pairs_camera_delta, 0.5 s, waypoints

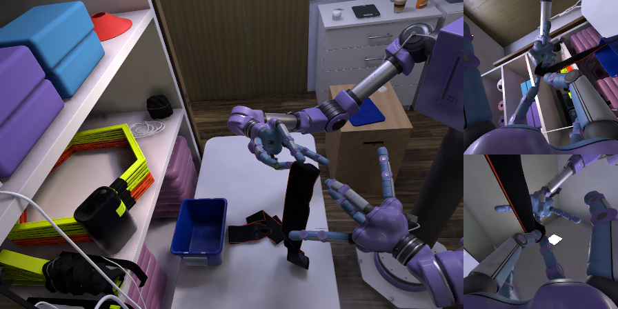R 174 15 820, 52 47 -72, 31 -88 -35, 0, tips 0 -12 182, 116 0 177, 2 6 182, -115 0 177. L 241 84 735, -54 -53 66, 42 51 75, 26, tips 0 23 179, 146 0 157, 0 -23 178, -144 0 160. Camera 1140, -15 -71 -69

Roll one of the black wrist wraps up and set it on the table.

R: position x=+0 y=+0 z=+0 thumb thumb_x=+0 thumb_y=+16 thumb_z=-9 index index_x=+0 index_y=+0 index_z=+0 middle middle_x=-2 middle_y=-17 middle_z=-9 ring ring_x=+0 ring_y=+0 ring_z=+0 | L: position x=-2 y=-3 z=+2 rotation rx=-17.8 ry=-16.7 rz=+20.9 grip=-1 thumb thumb_x=+0 thumb_y=+0 thumb_z=+0 index index_x=+0 index_y=+0 index_z=+0 middle middle_x=+0 middle_y=+0 middle_z=+0 ring ring_x=-4 ring_y=+0 ring_z=-4
